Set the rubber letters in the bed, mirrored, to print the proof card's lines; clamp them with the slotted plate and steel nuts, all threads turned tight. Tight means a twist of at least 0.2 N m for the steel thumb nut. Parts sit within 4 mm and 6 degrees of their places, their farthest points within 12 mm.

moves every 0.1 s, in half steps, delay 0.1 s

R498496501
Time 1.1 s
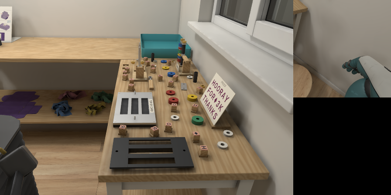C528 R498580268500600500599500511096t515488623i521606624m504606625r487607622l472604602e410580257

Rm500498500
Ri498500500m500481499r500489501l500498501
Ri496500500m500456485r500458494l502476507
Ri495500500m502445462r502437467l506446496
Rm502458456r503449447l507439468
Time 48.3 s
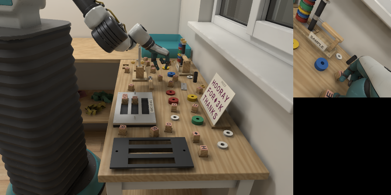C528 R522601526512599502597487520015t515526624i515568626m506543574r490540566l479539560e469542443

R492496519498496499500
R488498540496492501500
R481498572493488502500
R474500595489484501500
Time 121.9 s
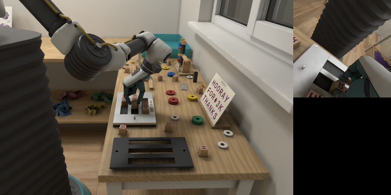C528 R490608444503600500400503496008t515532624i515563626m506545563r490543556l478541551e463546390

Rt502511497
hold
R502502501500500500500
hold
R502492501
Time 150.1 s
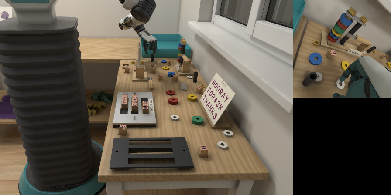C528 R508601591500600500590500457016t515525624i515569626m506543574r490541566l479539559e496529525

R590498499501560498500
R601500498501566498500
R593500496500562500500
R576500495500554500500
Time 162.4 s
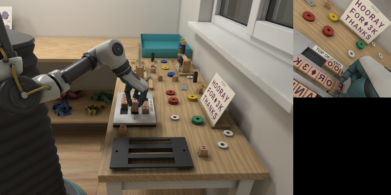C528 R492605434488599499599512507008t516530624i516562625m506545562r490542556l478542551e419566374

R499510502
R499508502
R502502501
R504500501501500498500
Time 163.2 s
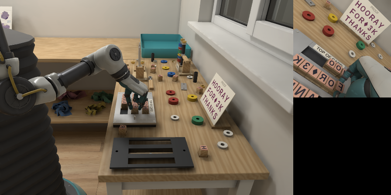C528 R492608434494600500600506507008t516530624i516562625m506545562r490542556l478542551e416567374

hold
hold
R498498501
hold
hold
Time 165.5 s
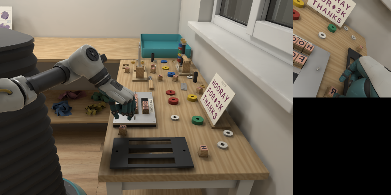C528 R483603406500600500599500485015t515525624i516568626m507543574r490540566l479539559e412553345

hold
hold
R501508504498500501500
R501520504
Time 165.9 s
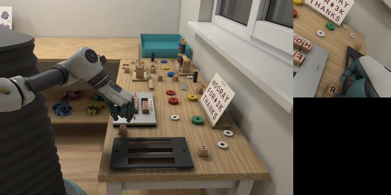C528 R483603406500600501599500484015t515525624i516568626m507543574r490540566l479539559e412552343

R500532506498500501500
R499536504
R499530504
R499518502
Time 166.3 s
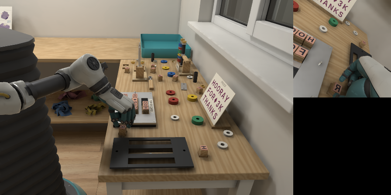C528 R483610406499600499599500484015t515525624i516568626m507543574r490540566l479539559e409555347

R499508502
hold
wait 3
R501498504
hold
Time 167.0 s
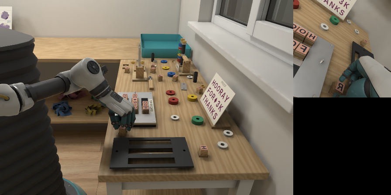C528 R483612406500600499599500484015t515525624i516568626m507543574r490540566l479539559e407556348

R501496504
hold
hold
hold
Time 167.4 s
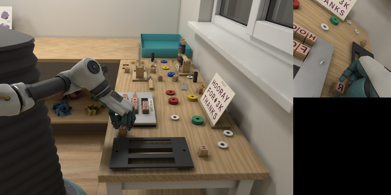C528 R483612406500600499599500484015t515525624i516568626m507543574r490540566l479539559e408556348

Rt500505500i500495500
hold
Ri500495500
Rt500504500i500494500
Rt500504499i500494498
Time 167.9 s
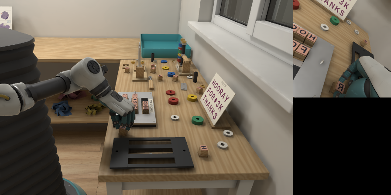C528 R483612406500600499599500484010t515529624i515564626m507543574r490540566l479539559e408556348

Rt501509497i502490496m500500497r500500498l500500498
Rt501514496i502486495r500500497
Ri502487496m500500497l501500497
Rt501514496m500500497r500500497
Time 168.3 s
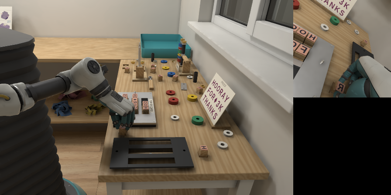C528 R483612406500600499599500484008t515530624i515562625m507544571r490540564l479539558e408556348

Rm500500497r500500497l501501497
R499488502m500500497
R499468502m500500497r500500497l500500498
R507448519500498500500m500500497l500500498
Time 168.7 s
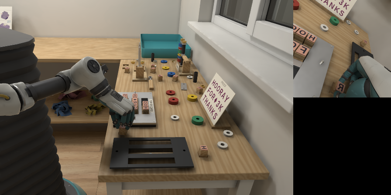C528 R483611406500600499599500484008t515530624i515562625m507544568r490540560l479540554e408556348

R519434543501496502500m500500497r500501497l500500498
R533440574500490506500
R544466600500486508500m500501498l500501499
R549488618500484508500m500501498r499501499l500501499
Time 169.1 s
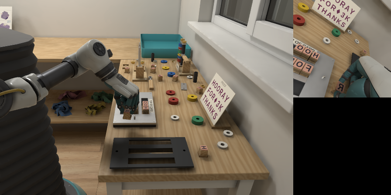C528 R487599416497600500599503488008t515530624i515562625m507544565r491541558l479540552e415558352

R551496623502484509500
R551498619502484509500
R547498610502486509500r500501499l500501499
R537500588500488506500
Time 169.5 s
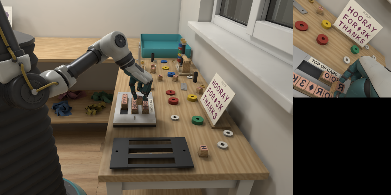C528 R497599440490600500600510500008t515530624i515562625m507545563r490542557l479541552e421567382

R524504559501492502500
R512506531
hold
R498498501500500500500
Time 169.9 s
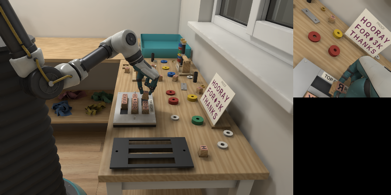C528 R502601452488599499599512504008t515530624i515562625m507545563r490542556l478542551e426567397

hold
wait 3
R498496499
R499496498
hold
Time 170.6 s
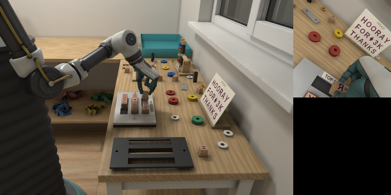C528 R502600451488599499599512504008t515530624i515562625m507545563r490542556l478542551e426567397

hold
hold
R496510501
R496522501
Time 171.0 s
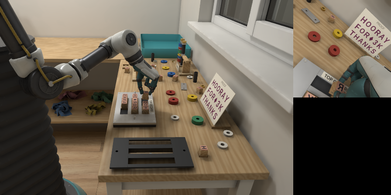C528 R502600451488599499599512504008t515530624i515562625m507545563r490542556l478542551e426567397

R496528501
R496524501
R496518501
R498512499
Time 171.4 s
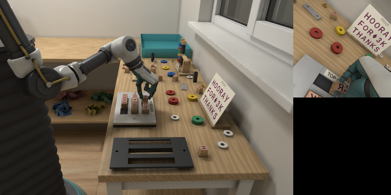C528 R502606451488599499599512504008t515530624i515562625m507545563r490542556l478542551e424568397

R502504499
R506500495501500498500
R501502496500500492500
R494504498500500485500
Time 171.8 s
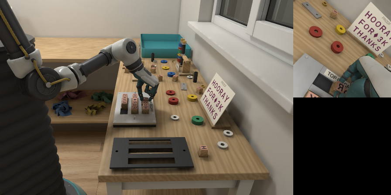C528 R502608450489599500599511504008t515530624i515562625m507545563r490542556l478542551e424568396

R489504501501500484500
R490504499501500484500
hold
hold
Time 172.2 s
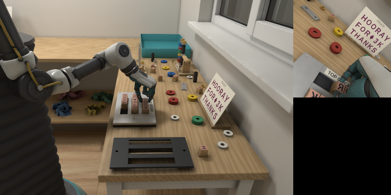C528 R501609450499600500600501504008t515530624i515562625m507545563r490542556l478542551e419569395

hold
Rt501510497i502490497
Rt500504499i500497499
R498498501t500499500i500501500
Rt500497500i500503500
Rt500496500i500503500
hold
Rt500499500i500503500m500499502r500499502l500499501
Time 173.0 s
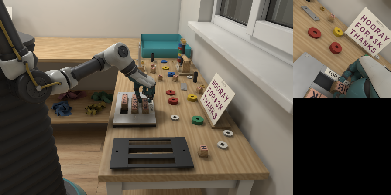C528 R501609450500600500600500504013t515527624i515565625m507545563r490542556l478542551e418569395

Rm500499505r500500503l500498504
R500494500m500499507r500499503l500499503
R500478500m499500506r500499507l501499505
R505460491499500498500m499500506l501499504
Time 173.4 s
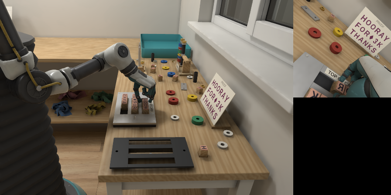C528 R501609450500600500600500504015t515526624i515568625m507543568r490542559l478540554e418569395

R526458460494502498500m500499503l501499504
R547470424492502500500m500500502r500500502
R565482400489502501500m500501502r500500502l500500502
R569490391487502500500
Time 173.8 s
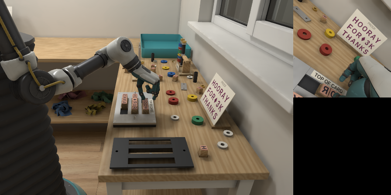C528 R506603442500600497600500503014t515526624i516568625m506543573r490541565l479539558e424567388

R571494392488502499500
R569496393488502499500
R569496391488502499500
R569496391487502500500
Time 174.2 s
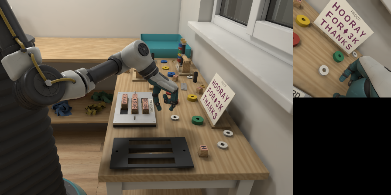C528 R521602420500599489600500502015t515526624i516568625m506544574r490541566l479539560e439557368

R571496392487502500500
R571496394488502499500
R568496397488502499500
R560496407488502499500
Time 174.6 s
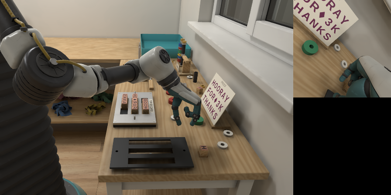C528 R536602397500598480600500501015t515526624i516568625m506544574r490541566l479539560e449544355

R542502433
R524508461494500498500
R509506484
hold
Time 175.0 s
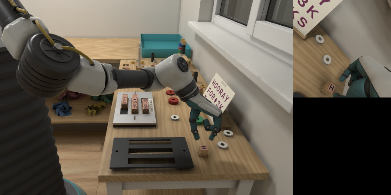C528 R546603382500597475600500500015t515526624i516568625m506544574r490541566l479539560e454538352

hold
hold
hold
hold
R499508502
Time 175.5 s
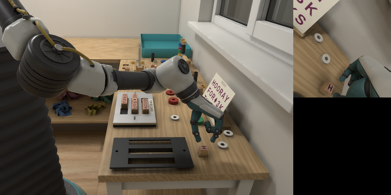C528 R547603381501596474600500500015t515526624i516568625m506544574r490541566l479539560e453539353

R499520504
R499532504
R499534504500500500500
R498528501
